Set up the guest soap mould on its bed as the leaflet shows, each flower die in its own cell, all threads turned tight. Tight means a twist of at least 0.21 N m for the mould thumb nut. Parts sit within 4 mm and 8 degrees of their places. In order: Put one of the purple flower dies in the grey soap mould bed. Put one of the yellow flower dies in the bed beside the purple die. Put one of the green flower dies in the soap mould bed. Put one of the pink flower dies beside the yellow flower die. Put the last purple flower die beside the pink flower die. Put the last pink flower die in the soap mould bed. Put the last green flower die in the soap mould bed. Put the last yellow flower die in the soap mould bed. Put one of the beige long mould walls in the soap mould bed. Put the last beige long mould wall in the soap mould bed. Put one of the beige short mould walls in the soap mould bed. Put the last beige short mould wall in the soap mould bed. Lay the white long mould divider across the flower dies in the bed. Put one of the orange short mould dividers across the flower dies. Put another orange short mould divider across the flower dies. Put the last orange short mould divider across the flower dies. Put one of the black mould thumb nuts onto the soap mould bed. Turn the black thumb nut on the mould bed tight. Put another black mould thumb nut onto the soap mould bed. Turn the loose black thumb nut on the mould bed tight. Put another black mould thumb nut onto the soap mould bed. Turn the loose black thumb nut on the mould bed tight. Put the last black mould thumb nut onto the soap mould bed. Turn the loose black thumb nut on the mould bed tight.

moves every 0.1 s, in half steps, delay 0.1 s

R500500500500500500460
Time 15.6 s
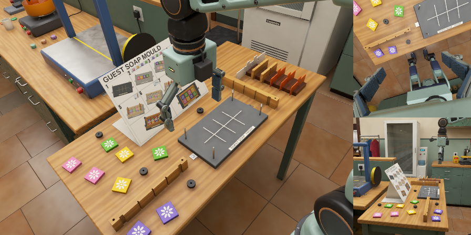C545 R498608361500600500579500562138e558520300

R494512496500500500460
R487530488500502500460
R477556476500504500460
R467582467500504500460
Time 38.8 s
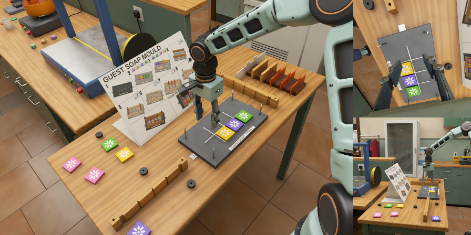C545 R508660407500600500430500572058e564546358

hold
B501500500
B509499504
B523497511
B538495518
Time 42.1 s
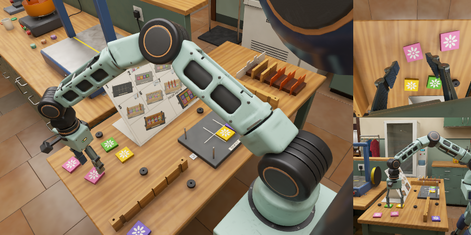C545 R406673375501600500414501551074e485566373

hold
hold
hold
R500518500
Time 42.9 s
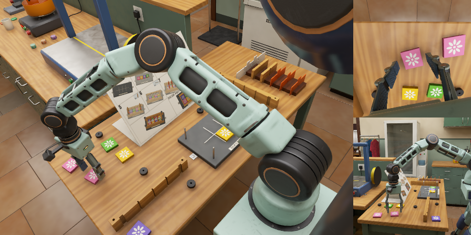C545 R404681374501600500413501550074e481571373

R500510500501500502473
R500504500
R500502500500500500500
hold
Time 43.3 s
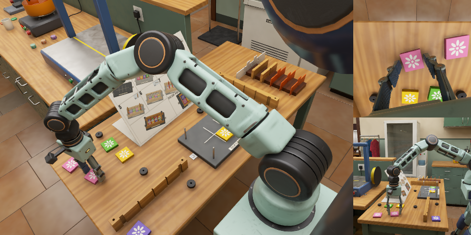C545 R404684374500600501414500550063e481572373

hold
R500478500
R505452502e518478504
R531436508
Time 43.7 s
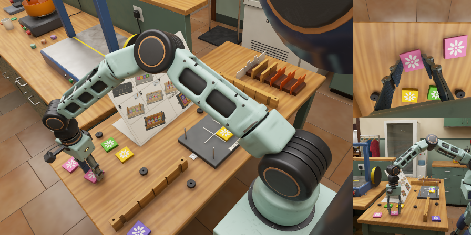C545 R404681374500600500413500550052e481572373

R564436518500502500500
R593452524498506501500
R614472530497508499500
R622482533499508498500
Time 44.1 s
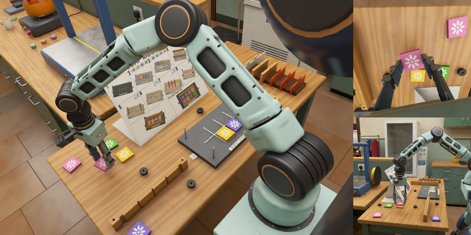C545 R417670377499600501415499552052e494558375

R626484534499510498500
R626484532499510498500
R626484532499508496500
R624482533499508496500
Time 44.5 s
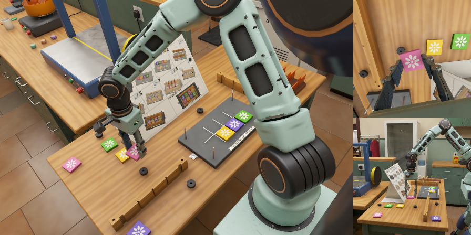C545 R449666384499600501419499559052e514543374

R624482533499508498500
R625484534499508498500e584462473
R622484533499510498500
R626484534499510498500
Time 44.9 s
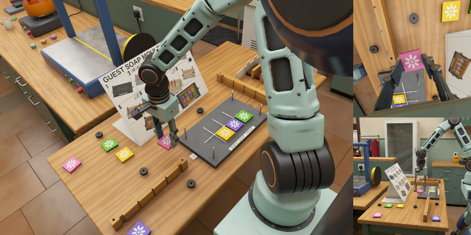C545 R477662391500600501423500564052e533534368

R626486532500508500500
R625490534500508500500
R620502534499510498500
R589538524499508498500
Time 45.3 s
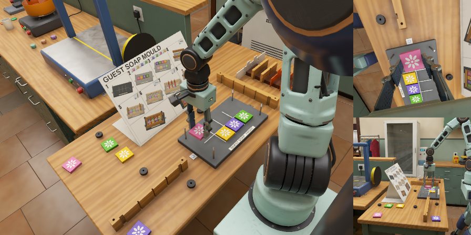C545 R504660397499600501428499569052e548527357

R555570512501506497500
R524572507501502497500
R505552502
R498526501
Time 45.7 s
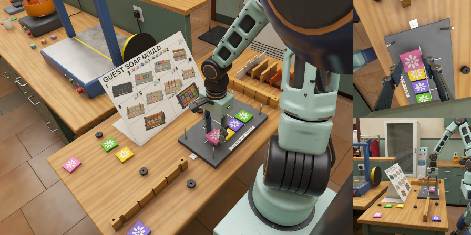C545 R515671400500600500430500571052e552531364

hold
R499500498
hold
R500502500
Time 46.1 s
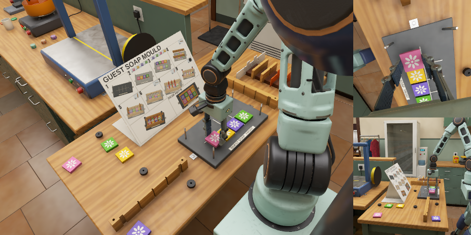C545 R515675400500600501430500571052e550532367

R500512500500502500500
R501522497
R501524497
R500516500
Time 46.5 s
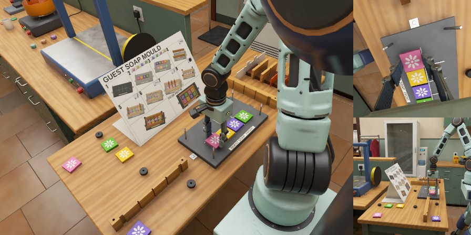C545 R515678399500600500431500572052e550533369

R499508498
hold
hold
hold
R500500500500500500510
